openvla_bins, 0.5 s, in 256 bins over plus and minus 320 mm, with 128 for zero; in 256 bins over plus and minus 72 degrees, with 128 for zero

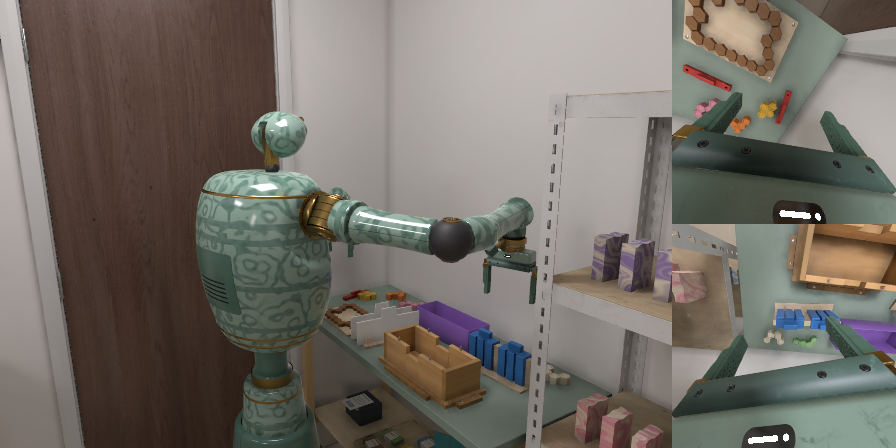R 451 181 1284, 2 98 21, -74 -13 66, 110. L 15 108 1947, 2 98 21, -68 -14 72, 110. Base. Camera 747, -2 -98 -21

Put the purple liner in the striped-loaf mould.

120 118 170 127 90 120 255 128 128 128 128 128 128 255 128 128 128
